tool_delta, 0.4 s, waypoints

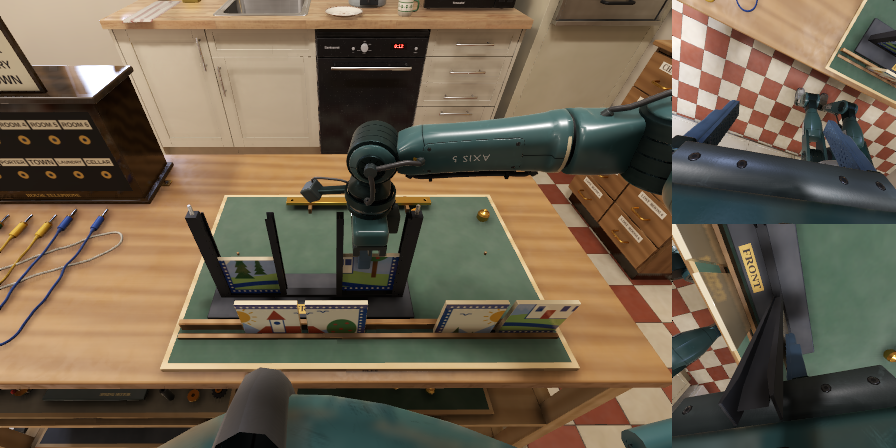R 47 430 347, 0 100 0, 0 0 100, 7. L -420 208 128, 0 100 0, 98 0 19, 110. Base. Head -11 45. Camera 1342, 0 71 71, 100 0 0

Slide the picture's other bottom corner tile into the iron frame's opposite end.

R501500509500500500493 L500500500 B500500500 E501500
